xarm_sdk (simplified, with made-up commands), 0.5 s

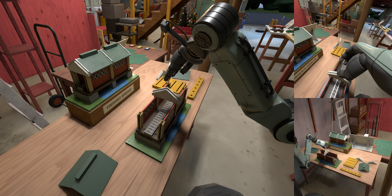R 383 356 267, 30 33 -89, 80 -60 5, 31, tips 20 31 149, 31 81 150, 8 82 150, -13 49 78. Base. Camera -82 532 508, 79 -15 -59, -17 -98 2
arm.set_servo_cartesian([383.0, 355.7, 267.5, 177.0, -26.5, 54.3])
arm.set_gripper_position(231)
arm.move_thumb(19.8, 31.2, 148.9)
arm.move_index(30.7, 81.3, 149.9)
arm.move_middle(7.8, 81.8, 150.1)
arm.move_ring(-13.3, 48.8, 77.7)
base.move(0.0, 0.0, 0.0)

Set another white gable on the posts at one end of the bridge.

arm.set_servo_cartesian([383.0, 355.1, 267.2, 177.0, -26.5, 54.3])
arm.set_gripper_position(237)
arm.move_thumb(19.9, 30.9, 149.0)
arm.move_index(30.7, 81.4, 149.7)
arm.move_middle(7.7, 82.0, 150.0)
arm.move_ring(-13.4, 48.0, 79.1)
base.move(15.1, -0.1, -0.8)
